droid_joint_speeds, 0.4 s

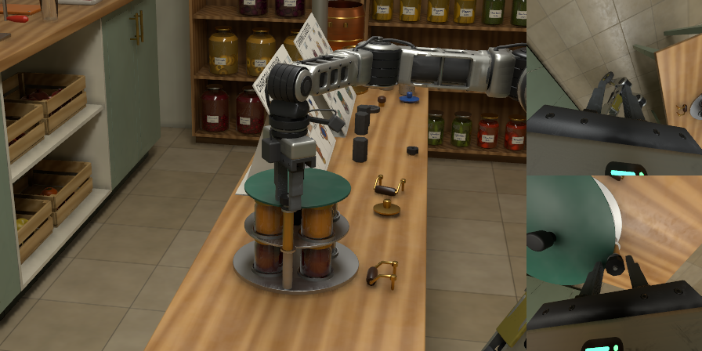R joints 94 13 -88 61 92 -95 -149, 551 -72 184, 0 0 -100, -29 96 0, 41. L joints 96 95 -66 125 -72 114 69, 268 390 273, 0 0 -100, 57 -82 0, 30. Torso joints 336. Base. Camera 829 1324 774, -15 -92 -36, -99 16 1

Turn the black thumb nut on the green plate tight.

[0.00, 0.00, 0.00, 0.00, 0.00, 0.00, -0.01, 1.00, 0.00, 0.00, 0.00, 0.00, 0.00, 0.00, 0.00, 0.72, 0.000, 0.000, 0.000, 0.000]
